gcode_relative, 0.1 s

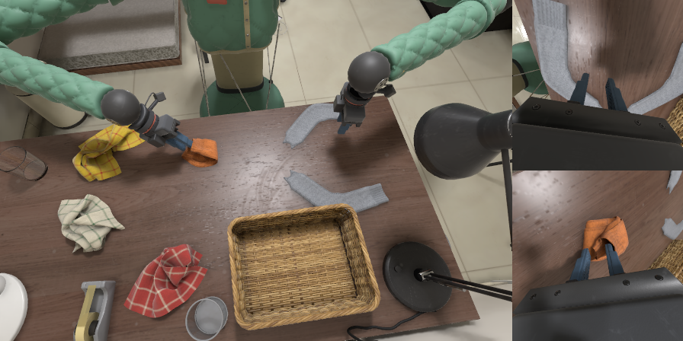R 595 -174 46, 10 55 -83, 15 82 55, 29. L 589 299 83, 0 0 -100, 99 -17 0, 32. Base. Camera 997 16 740, -40 2 -92, 9 100 -1

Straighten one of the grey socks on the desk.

T1 G91 G1 X-0.2 Y-4.8 Z9.3 A-1.3 B0.4 C-0.5 S32.1
